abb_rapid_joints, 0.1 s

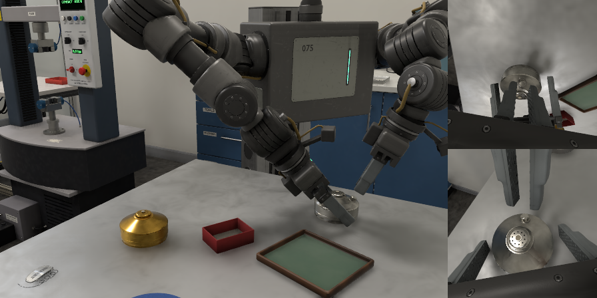R joints -59 130 28 124 -6 3 83, 478 -218 21, 24 64 -73, 93 -36 0, 109. L joints 106 -23 -116 48 -55 52 -143, 509 -185 69, -29 -31 -91, 67 -74 4, 18. Torso joints 641. Base. Camera 1075 -723 374, -87 39 -30, 41 91 -1
T_ROB_R: MoveAbsJ [-58.9,129.8,27.8,123.9,-5.7,3.1,83.0], vmax, fine, tool0;
T_ROB_R: g_MoveTo 109.2;
T_ROB_L: MoveAbsJ [105.7,-22.8,-115.9,48.4,-55.3,52.3,-142.5], vmax, fine, tool0;
T_ROB_L: g_MoveTo 18.3;
Set_torso [641.4];
Set_base [0.0,0.0,0.0];

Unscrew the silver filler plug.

T_ROB_R: MoveAbsJ [-58.9,129.8,27.8,123.8,-5.7,3.2,83.0], vmax, fine, tool0;
T_ROB_R: g_MoveTo 69.2;
T_ROB_L: MoveAbsJ [104.8,-23.1,-116.1,48.3,-54.9,51.5,-142.3], vmax, fine, tool0;
